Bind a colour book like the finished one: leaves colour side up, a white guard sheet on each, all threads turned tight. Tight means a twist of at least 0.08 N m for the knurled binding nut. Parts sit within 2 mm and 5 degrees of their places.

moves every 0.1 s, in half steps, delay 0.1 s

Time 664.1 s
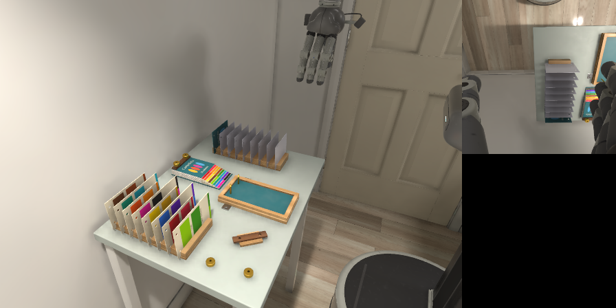C532 R570568481500600500448500415152t500408676i530590678m500590678r470590678e641450432

hold
R500494500
R500480500e500482500
R500464500e500464500
R500454500e502456500
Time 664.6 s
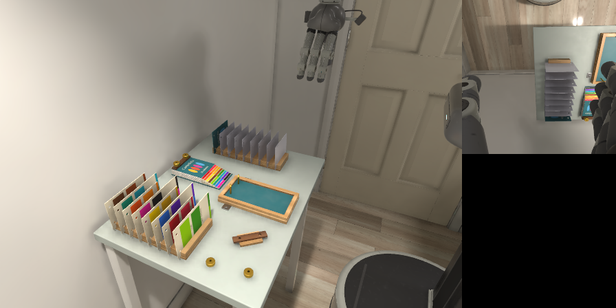C532 R570563481500600500448500415152t500408676i530590678m500590678r470590678e641446432

R500452500e504458498
R500456500e502460498
R500460500e500460500
R500466500e496460502
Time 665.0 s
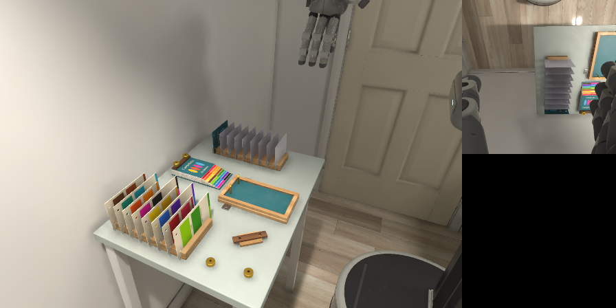C532 R570553481500600500448500415152t500408676i530590678m500590678r470590678e642437432

R500478500e494466503
hold
hold
hold
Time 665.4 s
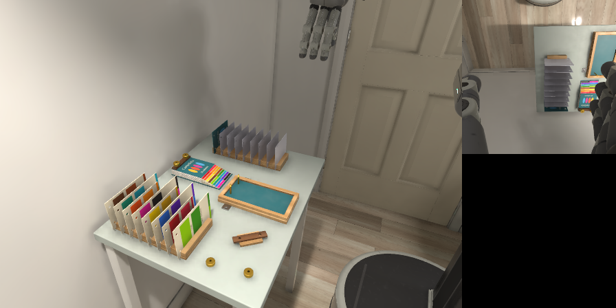C532 R570550481500600500448500415152t500408676i530590678m500590678r470590678e641432432

hold
hold
B502500504
B509500517
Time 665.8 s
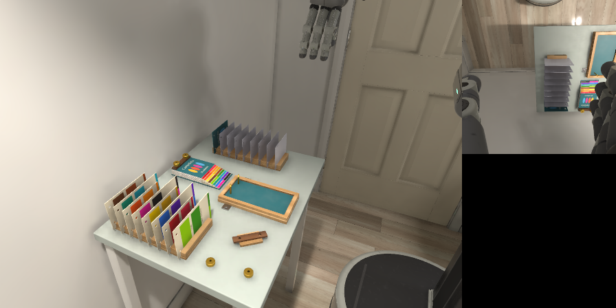C532 R570550481500600500448500415152t500408676i530590678m500590678r470590678e640432432

B517501535
B523501547
R496502498 B523501546
B518501536
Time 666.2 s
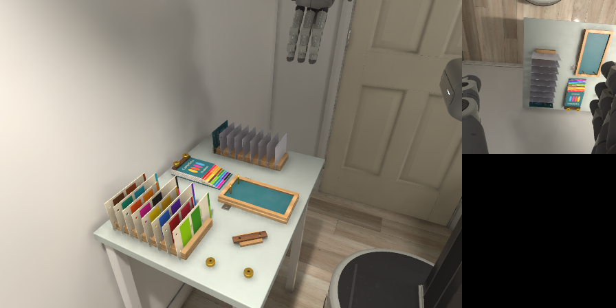C532 R553550471500600500459500409152t500408676i530590678m500590678r470590678e630432432

B509500518
R504498502
hold
hold
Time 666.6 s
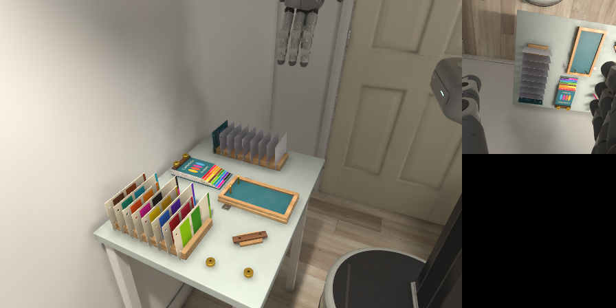C532 R550550468500600500462500408152t500408676i530590678m500590678r470590678e627432431

hold
R496500496498502500500t500502500i500498500m500498500r500498500
R492500495496506500500t500511500i500489500m500489500r500489500
R485506493494510503500t500512500i500488500m500488500r500488500
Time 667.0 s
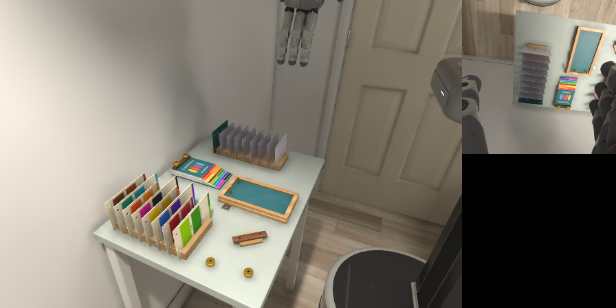C532 R549550468500600499460499408152t500411677i530586679m500586679r470586679e627433432

R479514488492512503500t500510499i500489499m500489499r500489499
R475522484492514503500t500508499i500490499m500490499r500490499
R471526485490516503500t500507500i500489500m500489500r500489500
R469526485490518501500t500506500i500488500m500488500r500488500
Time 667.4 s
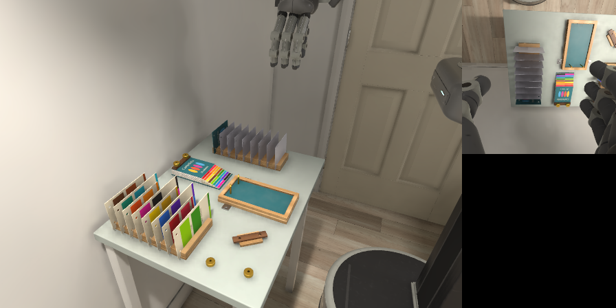C532 R543555465498600492450492414125t500423676i530571678m500571678r470571678e621435434

R469526485490518501500t500507500i500488500m500488500r500488500
R468528483488516503500t500507499i500488500m500488500r500488500
R470528483488516503500t500508499i500488500m500488500r500488500
R471528485490518503500t500509499i500488500m500488500r500488500
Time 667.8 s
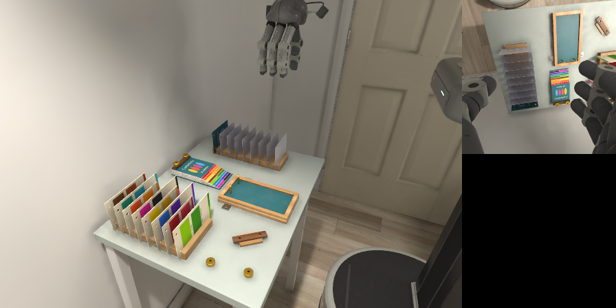C532 R536561461496599485439485422102t500431676i530557678m500557678r470557678e614438436

R469528485490518501500t500510500i500488500m500488500r500488500
R468528483490518501500t500511500i500488500m500488500r500488500
R469528485490518501500t500511500i500488500m500488500r500488500
R467526485490516501500t500511500i500488500m500488500r500488500
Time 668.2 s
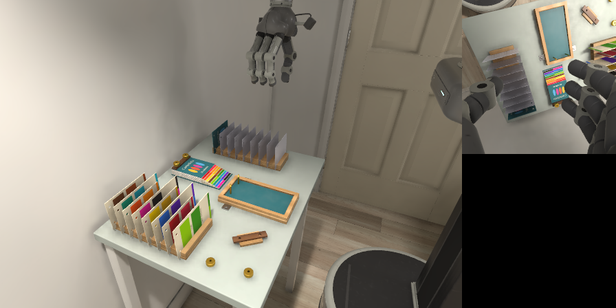C532 R529567457493597478429480433077t500442676i530543678m500543678r470543678e607442439

R469528485490516501500t500510500i500488500m500488500r500488500
R469528485490518501500t500512500i500488500m500488500r500488500
R466526483490518501500t500512500i500488500m500488500r500488500
R466526483490516501500t500512500i500488500m500488500r500488500
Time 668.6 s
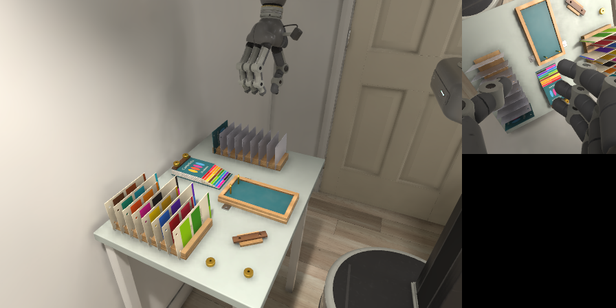C532 R522573453490595472421475444051t500454676i530528678m500528678r470528678e600447441

R466528483490516501500t500512500i500488500m500488500r500488500
R469528485490518499500t500512500i500489500m500489500r500489500
R467526485492518499500t500512500i500495500m500495500r500495500
R467526485492518501500t500512500i500496500m500496500r500496500
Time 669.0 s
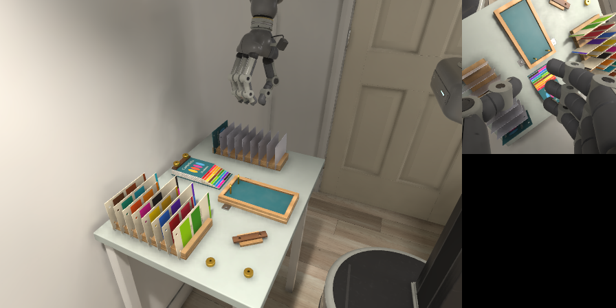C532 R514579450487593467414473457025t500468676i530516678m500516678r470516678e594452443

R466526483490518501500t500512500
R469526485490518499500t500512500
R467526485490516499500t500502499i500498499m500498499r500498499
R466526483490516501500t500508497i500494498m500494498r500494498
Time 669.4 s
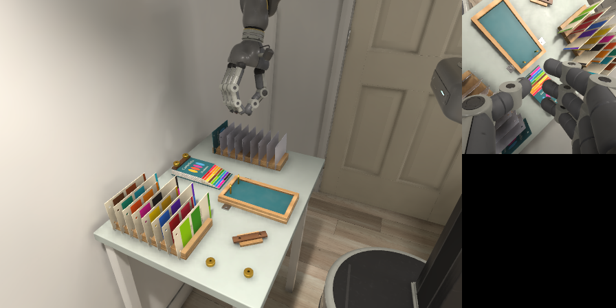C532 R507585446483591462409471471011t500480676i530514678m500514678r470514678e588458445

R466524483490518501500t500501500i500499500m500499500r500499500
R469524485490518499500t500508498i500497499m500497499r500497499
R467524485490518499500t500512496i500496498m500496498r500496498
R466524483490518499500t500500501i500503501m500503501r500503501
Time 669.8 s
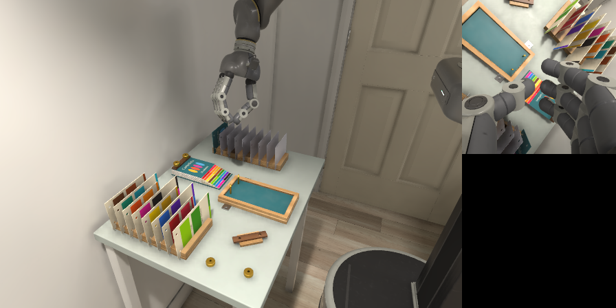C532 R499591442479588457406470486001t500486674i530510677m500510677r470510677e583464447

R466524483490518499500t500499501i500502501m500502501r500502501
R466524483490518499500t500495503i500505502m500504502r500505502e478528500
R467524485490518501500e480526500
R468524483490518501500
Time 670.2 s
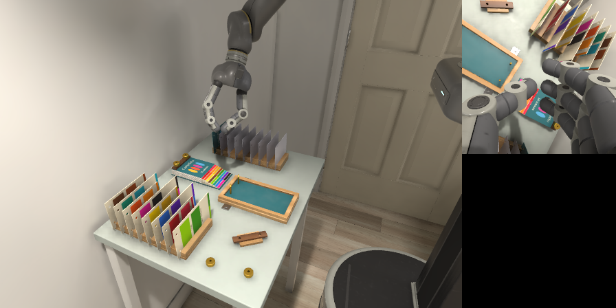C532 R491596438474585454404471502006t500484675i530513678m500513678r470513678e578470447

R466524483490518499500m500501500
R467524485488518499500
R466524483488518501500
R469522485490518501500
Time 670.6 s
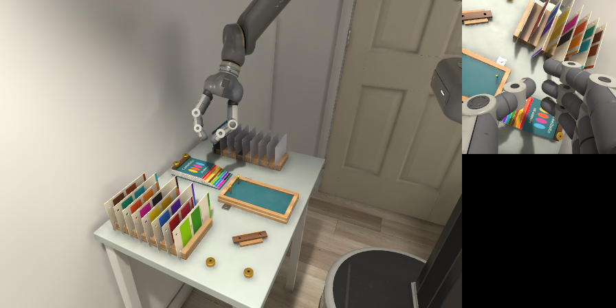C532 R484601435469581451405473515007t500484676i530514678m500514678r470514678e575475448

R468520483490518499500
R468522483490518499500
R466522483490518501500
R468522483490518501500
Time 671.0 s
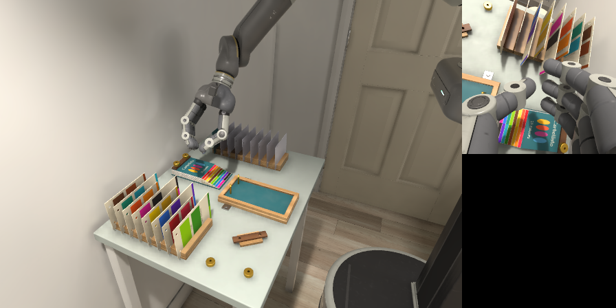C532 R476607431462577449408476532007t500484676i530514678m500514678r470514678e570483448

R468522483490518501500
R469522485490518501500
R471524485490518501500
R470522483488518501500
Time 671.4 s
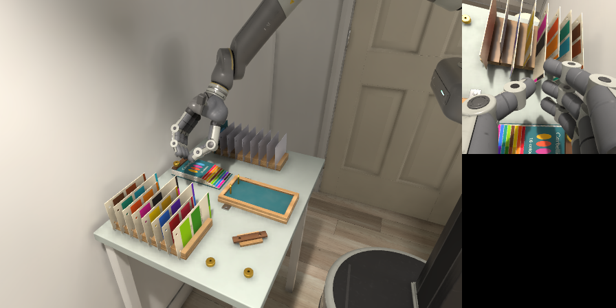C532 R470611428456574449413478544007t500484676i530514678m500514678r470514678e568488448

R472524482490518501500
R475522486492518501500
R479520486492514501500
R485518491494510501500
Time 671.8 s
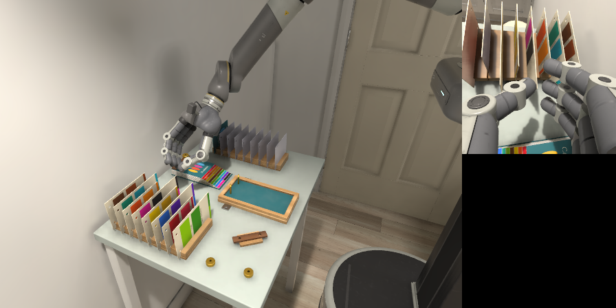C532 R463617424449570450420483557007t500484676i530514678m500514678r470514678e565496449

R492514495496506502500
R498508498
R500504500
hold
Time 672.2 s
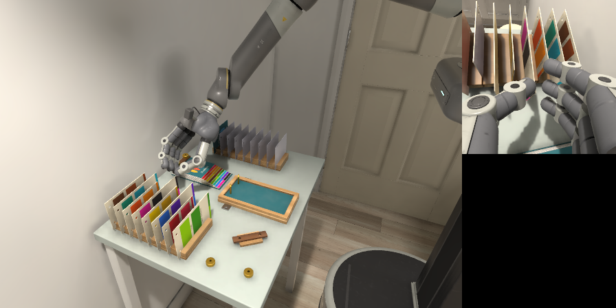C532 R462619423447568450422483560007t500484676i530514678m500514678r470514678e565498450

hold
R500506498
R500514498
R500518498
R500518500
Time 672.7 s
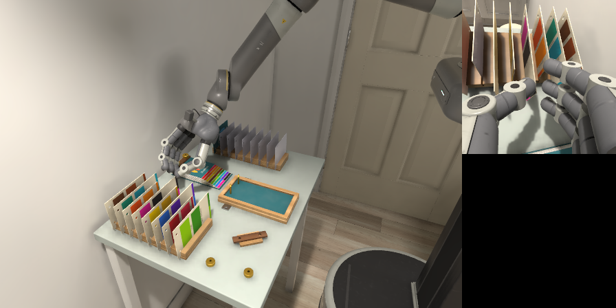C532 R462620423447568450422483560007t500484676i530514678m500514678r470514678e565500450

R502516500
R504516498
R506514495
R508512495e498504496
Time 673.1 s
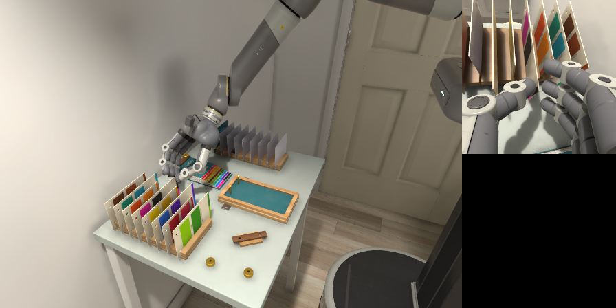C532 R462625422447568450422483560007t500484676i530514678m500514678r470514678e564503451

hold
R502502500
hold
hold
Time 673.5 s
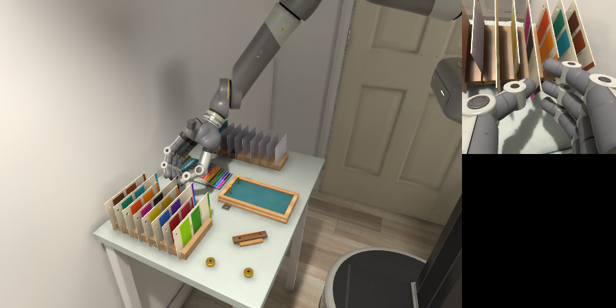C532 R463626422447568450422483560007t500484676i530514678m500514678r470514678e564503450

Rt500502500i500497500m500497500r500497500
Rt500505500i500495500m500495500r500495500
Ri500495500m500495500r500495500
Rt500505500i500494500m500495500r500494500
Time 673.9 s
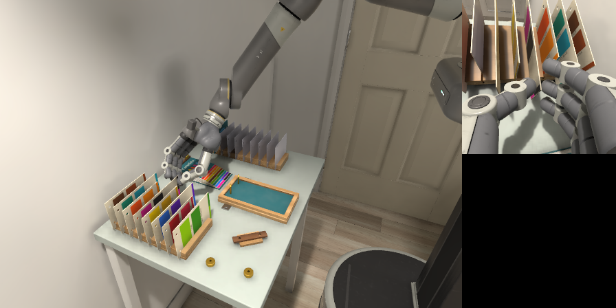C532 R463626422447568450422483560002t500486676i530511678m500511678r470511678e564503450

Rt500501499i500499499m500499499r500499499
Rt500509496i500496498m500495498r500496498
Rt500516491i500493496m500490495r500493496
R500496500t500520490i500491496m500488495r500491496
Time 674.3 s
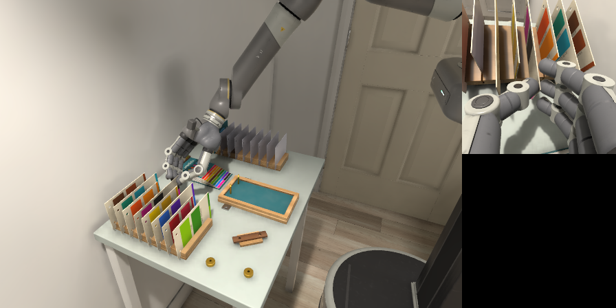C532 R463626422447568450422483560000t500488675i530508677m500510678r470508677e564503450

R502488500t500517491m500487494
R502478500i500496498m500485494r500496498
R500468500i500498499m500484493r500498499
R500454500t500514493
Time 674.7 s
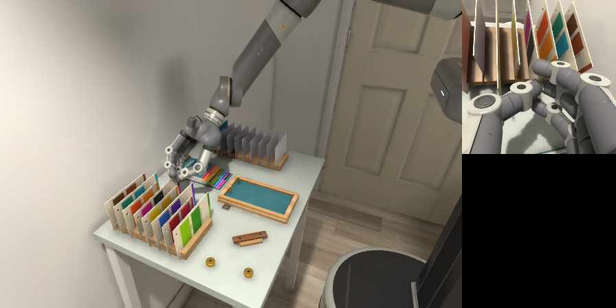C532 R463623422447568450422483560000t500493674i530499674m500511678r470499674e564501450

R500444500500500498500m500483493
R507442505494506499500
R515450515484514499500
R528458524474520498500
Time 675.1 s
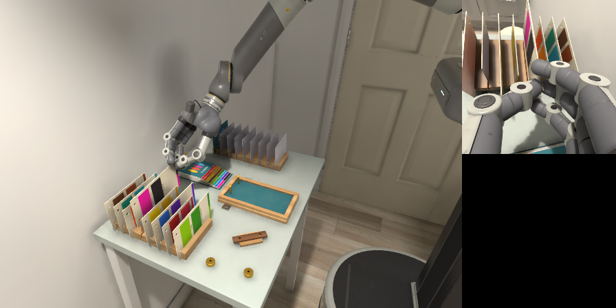C532 R463612422446568450423484561000t500493674i530499673m500511678r470499673e567492450

R539464527466526497500
R546474522461530495500
R552486518459530492500
R557498513459528490500
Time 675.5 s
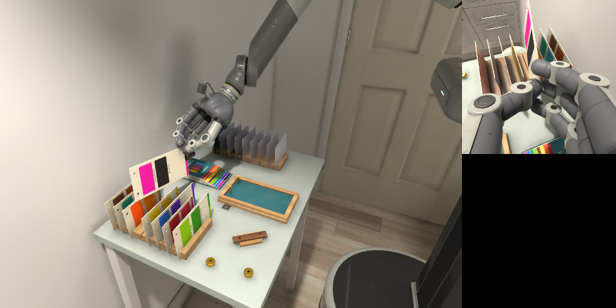C532 R473603427436555446439506579000t500493674i530499673m500511678r470499673e576485464

R561506509459526490500
R565512504459526488500
R566516500459524486500
R568520496461524485500
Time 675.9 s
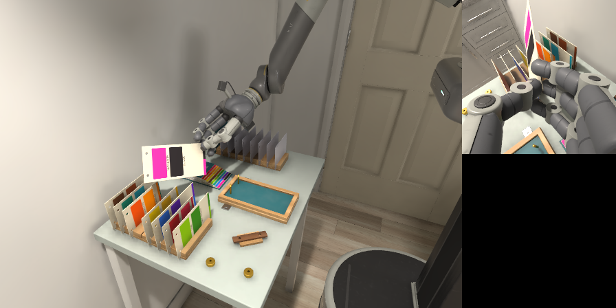C532 R485604429430546445456532584000t500493674i530499673m500511678r470499673e581486472

R570524496460524483500
R572526494460524483500
R574526491460524483500
R575528489460524483500
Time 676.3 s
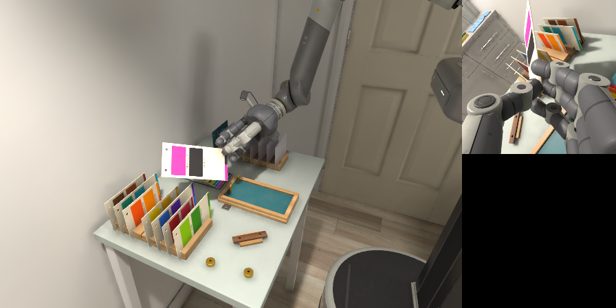C532 R500609428425538447477561576000t500493674i530499673m500511678r470499673e585491481

R575530487462524483500i500499500m500482492r500499500
R577530487462524483500
R577528487462524483500
R577526487464524483500
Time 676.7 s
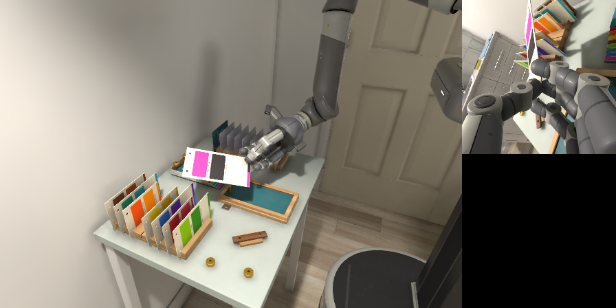C532 R519616425419533452502584553000t500493674i530498673m500511678r470498673e591503492

R577526487464526483500
R577526485464526483500
R577524485464526483500
R571522488469526485500
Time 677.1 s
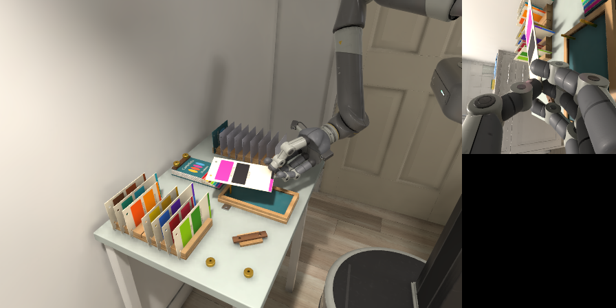C532 R534621423414532459520593530000t500493674i530498673m500511678r470498673e596512498

R563520488473522486500e539562531
R547518492479516490500t500513494m500481492e532550523
R532516495487512493500e523540514
R516512497493506495500
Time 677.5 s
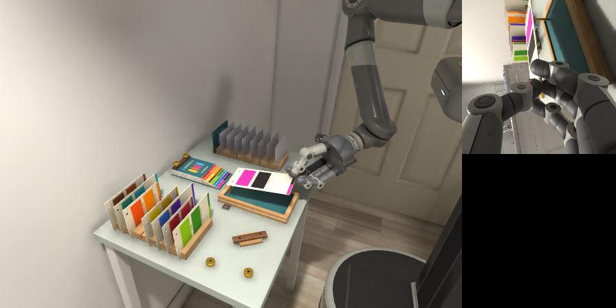C532 R548626421411533468534594504000t500493674i530498673m500511678r470498673e605527505

R504504500
hold
hold
R492500505500502504500
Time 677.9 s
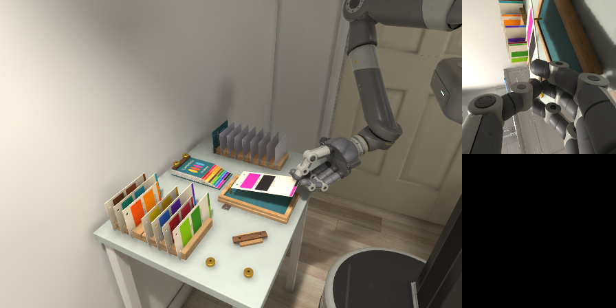C532 R549627420411534469535593501000t500493674i530498673m500511678r470498673e605527505

R483502508
R481506510500502504500
R485510507502502504500
R490512505
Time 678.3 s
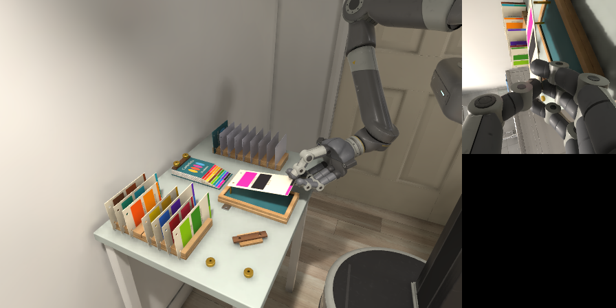C532 R547628422410532470533594501000t500493674i530498673m500511678r470498673e605529505

R496512502m500480491
R500512500
R500512500
R500512500498500496500
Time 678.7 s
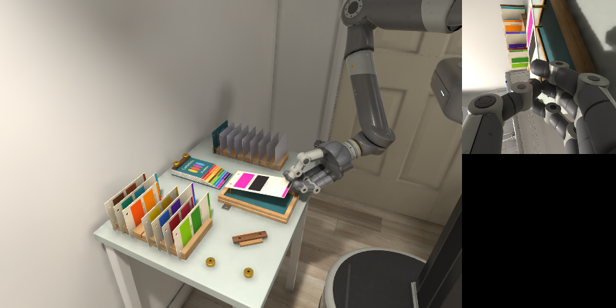C532 R545631422410531471532595502000t500493674i530498673m500511678r470498673e604532504

R498512500495500492500
R496512500495500492500
R496510498497500492500
R498508500497500494500
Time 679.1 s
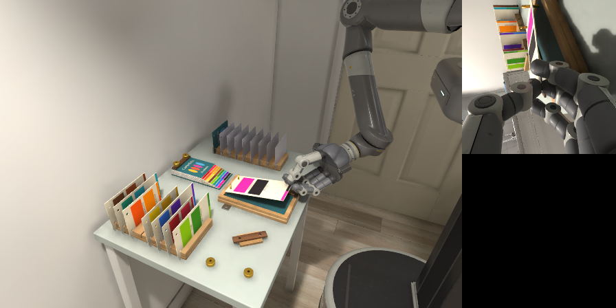C532 R545634422411535470537593499000t500493674i530498673m500511678r470498673e602531503

R498504500498500496500
hold
hold
hold
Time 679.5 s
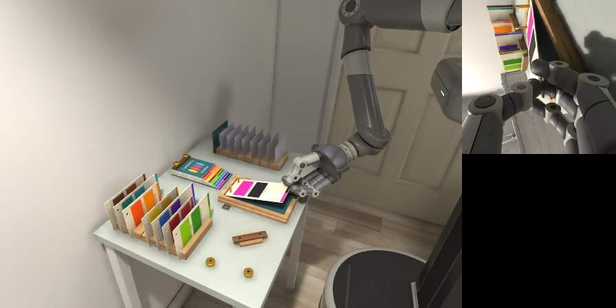C532 R544634423412536469539592498000t500493674i530498673m500511678r470498673e601530503

Rt500507497m500489496
Rt500501500m500499500
Rt500499500i500502500m500501500r500502500
Rt500497499i500503500m500503499r500503500
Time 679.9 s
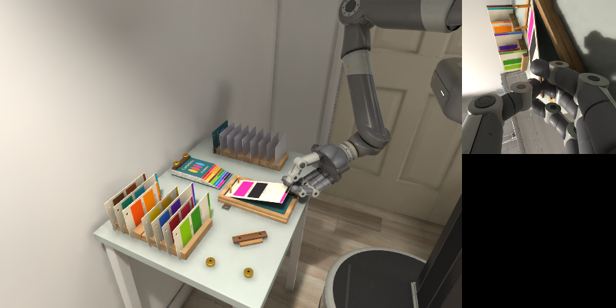C532 R544634422412537469539592498000t500491675i530498673m500513679r470498673e601530503

Rt500496499i500505500m500503499r500505500
Rm500503500
hold
Rm500501500
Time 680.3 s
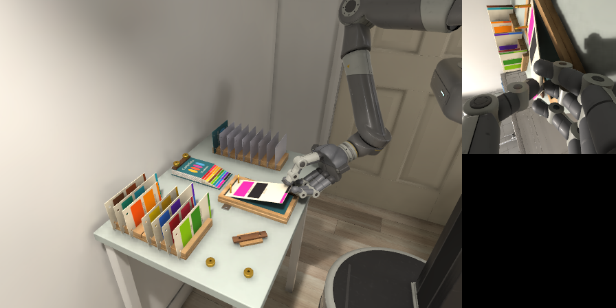C532 R544634422412537469539592498005t500488674i530502673m500516678r470502673e601530503

R504500498
R513500493
R523500490
R531500487
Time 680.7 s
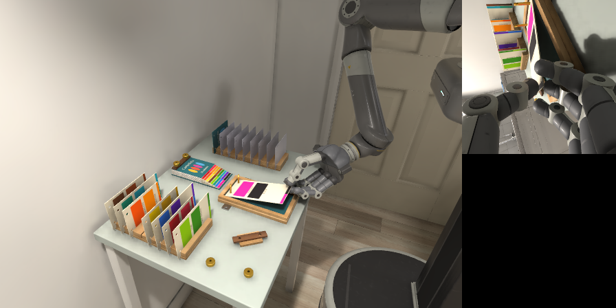C532 R547635421412537469539592498006t500487674i530503673m500516678r470503673e602531503

R531494487
R525486490t500499501i500505502m500499500r500505502
R516480501504496502500t500497501i500508503m500498500r500508503
R506480520513488507500i500509504r500509504
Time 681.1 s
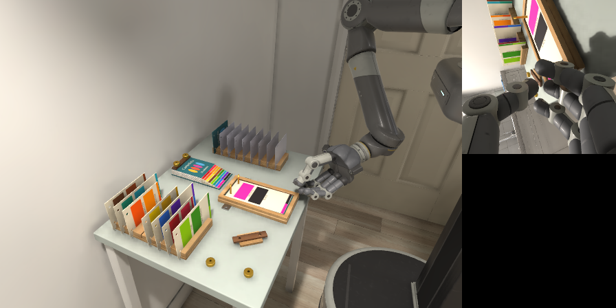C532 R552632419412537469539592498006t500487674i530505674m500516678r470505674e604533504

R497484536521480512500t500497501i500507503r500507503
R494486551529474513500e508436503
R495486559535472515500e508430501
R497484560538470517500r500502501
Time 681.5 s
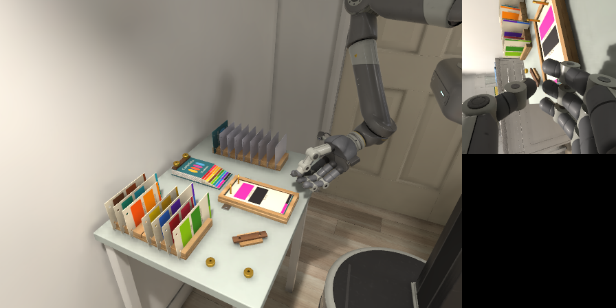C532 R552628430415536461527593526007t500484675i530513677m500515678r470513677e606518505

R501484560539470515500i500501501
R501482560539472515500
R503478558537474515500
R503478560537474515500
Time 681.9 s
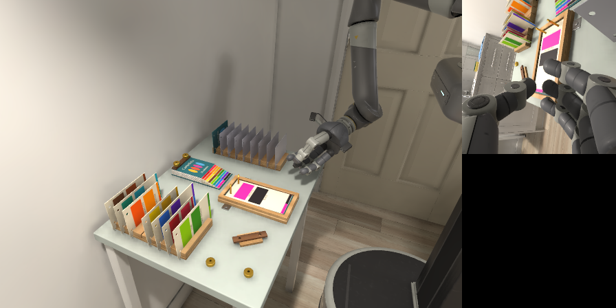C532 R553625441420538455510584553007t500484675i530514678m500515678r470514678e606506504

R505478558539474515500
R505476558539474513500
R505476556539472513500
R505476556539472515500
